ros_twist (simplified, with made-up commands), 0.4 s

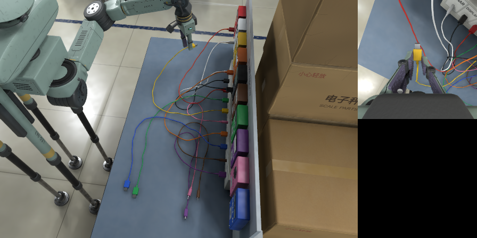R 636 388 184, 14 9 -99, 54 -84 0, 19. Base. Camera 718 -568 975, -7 56 -82, 99 13 0

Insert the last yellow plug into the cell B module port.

twist: {linear: {x: 0.175, y: -0.076, z: 0.056}, angular: {x: 0.00, y: 0.00, z: -0.72}}
gripper: {position: 0.000}
cmd_vel: {linear: {x: 0.000, y: 0.000}, angular: {z: 0.000}}
